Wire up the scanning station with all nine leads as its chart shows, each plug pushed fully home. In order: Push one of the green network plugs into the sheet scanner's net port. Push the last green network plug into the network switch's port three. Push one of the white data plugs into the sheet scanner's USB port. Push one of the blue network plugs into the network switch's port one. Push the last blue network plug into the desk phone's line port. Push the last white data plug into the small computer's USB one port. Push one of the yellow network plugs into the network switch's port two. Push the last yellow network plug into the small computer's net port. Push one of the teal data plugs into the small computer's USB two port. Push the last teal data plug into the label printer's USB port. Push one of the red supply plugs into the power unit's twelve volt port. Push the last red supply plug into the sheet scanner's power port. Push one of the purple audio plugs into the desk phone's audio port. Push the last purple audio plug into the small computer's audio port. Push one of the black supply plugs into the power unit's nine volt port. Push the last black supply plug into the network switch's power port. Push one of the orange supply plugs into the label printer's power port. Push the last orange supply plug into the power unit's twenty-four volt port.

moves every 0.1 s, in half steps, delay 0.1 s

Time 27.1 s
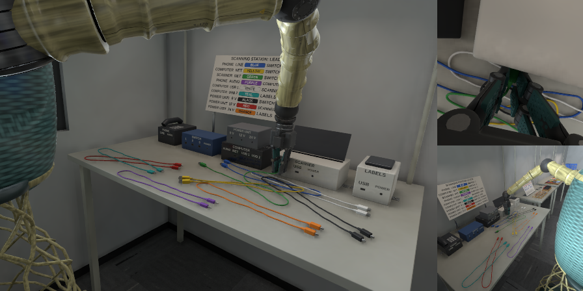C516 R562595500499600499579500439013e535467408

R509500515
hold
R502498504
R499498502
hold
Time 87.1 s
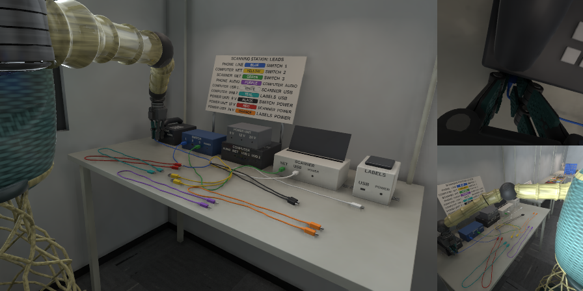C516 R425595608500600499579500439013e448493499

hold
hold
R501498498500500500522
hold
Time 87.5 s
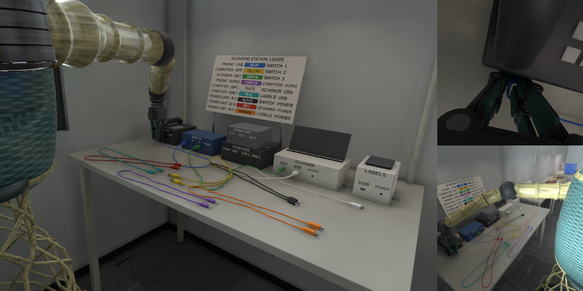C516 R425595608500600500579500439013e448492499

hold
hold
R497494500
R497480500
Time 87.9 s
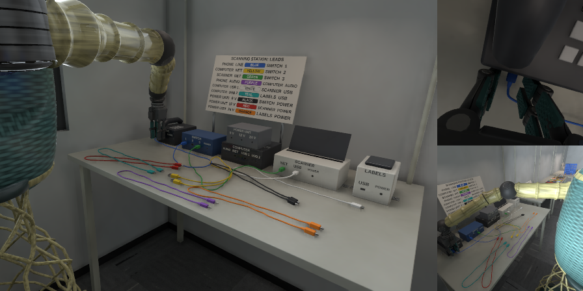C516 R425595608500600500579500439036e449492499

R490462487e517466495
R477444464e533434488
R487438439500506500500e554408474
R522444418500512500500
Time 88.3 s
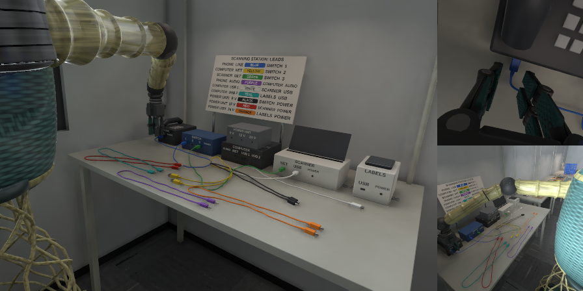C516 R422588605500600500579500439036e452484498

R558462408499518502500
R585482412499522502500e588430444
R597496419500524500500e585448445
R599500423500524500500e578456444
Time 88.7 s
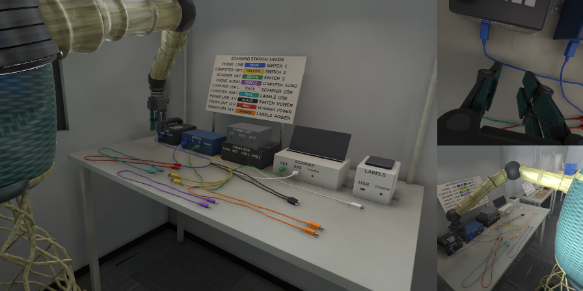C516 R432580586501600501571500430036e469464488

R599500423498522499500e573458440
R601500422497522500500e569466442
R602500423498524499500e563464440
R599502423498524499500e559466439
